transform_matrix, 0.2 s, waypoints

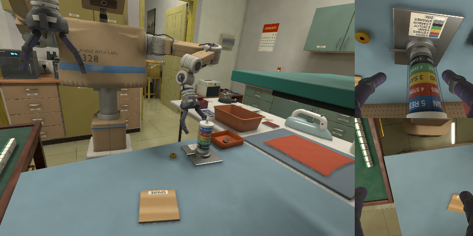R 436 -122 353, 0 0 -100, 0 100 0, 126, tips 0 -74 146, 0 74 147. L 419 369 115, 52 10 -85, -19 98 0, 78, tips 0 48 145, 0 -47 146. Base. Camera 1049 40 425, -88 33 -35, 32 94 8
right matrix: -1.000 -0.001 0.000 0.436 -0.001 1.000 -0.002 -0.122 0.000 -0.002 -1.000 0.353; gripper: 0.126; thumb: 0.000 -0.074 0.146; index: 0.000 0.074 0.147
left matrix: -0.834 -0.190 0.518 0.419 -0.163 0.982 0.097 0.369 -0.527 -0.003 -0.850 0.115; gripper: 0.078; thumb: 0.000 0.048 0.145; index: 0.000 -0.047 0.146
base: 0.000 0.000 0.000

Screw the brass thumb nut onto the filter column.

right matrix: -1.000 -0.001 0.000 0.436 -0.001 1.000 -0.002 -0.121 0.000 -0.002 -1.000 0.353
left matrix: -0.911 -0.181 0.370 0.404 -0.166 0.983 0.074 0.337 -0.377 0.006 -0.926 0.100
